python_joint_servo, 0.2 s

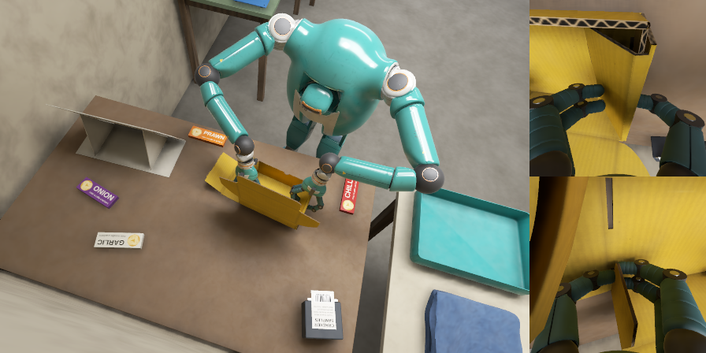R joints 77 45 -79 97 62 -56 -26, 513 -57 7, 27 26 -93, -21 96 21, 0, tips 0 -10 129, 12 6 130, -12 4 131. L joints 76 62 -79 124 50 -70 4, 448 157 49, 38 -7 -92, -10 99 -12, 34, tips 0 27 129, 12 -24 129, -12 -23 130. Torso joints 464. Base. Camera 948 247 1146, -42 -22 -88, -56 83 5
right.servo_j([1.351, 0.791, -1.377, 1.698, 1.089, -0.981, -0.448])
right.gripper.move(0.000)
right.move_thumb(0.000, -0.010, 0.129)
right.move_index(0.012, 0.006, 0.130)
right.move_middle(-0.012, 0.004, 0.131)
left.servo_j([1.319, 1.078, -1.380, 2.156, 0.871, -1.224, 0.064])
left.gripper.move(0.034)
left.move_thumb(0.000, 0.027, 0.129)
left.move_index(0.012, -0.024, 0.129)
left.move_middle(-0.012, -0.023, 0.130)
torso.move(0.464)
base.move(0.000, 0.000, 0.000)

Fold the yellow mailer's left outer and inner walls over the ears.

right.servo_j([1.318, 0.797, -1.388, 1.728, 0.971, -0.946, -0.383])
right.gripper.move(0.001)
right.move_thumb(0.000, -0.002, 0.124)
right.move_index(0.012, -0.002, 0.125)
right.move_middle(-0.012, -0.003, 0.127)
left.servo_j([1.321, 1.022, -1.414, 2.153, 0.779, -1.326, 0.130])
left.gripper.move(0.028)
left.move_thumb(0.000, 0.025, 0.129)
left.move_index(0.012, -0.021, 0.129)
left.move_middle(-0.012, -0.021, 0.130)
